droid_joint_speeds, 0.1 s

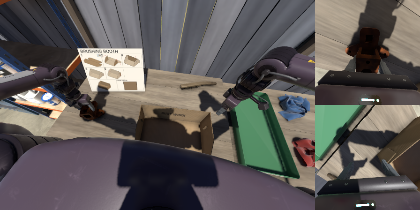R joints 111 58 -119 111 -76 5 89, 447 -277 191, 1 -2 -100, -79 62 -2, 84. L joints 100 85 -126 90 -70 4 114, 343 520 69, -12 -4 -99, 33 -94 0, 56. Torso joints 825. Base. Camera 124 20 679, 49 9 -87, 19 -98 0

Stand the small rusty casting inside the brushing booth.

[0.00, -0.01, 0.00, 0.00, 0.00, 0.00, 0.01, 0.24, 0.09, 0.08, 0.11, 0.04, -0.21, -0.02, -0.03, 0.58, 0.001, 0.000, 0.000, 0.00]
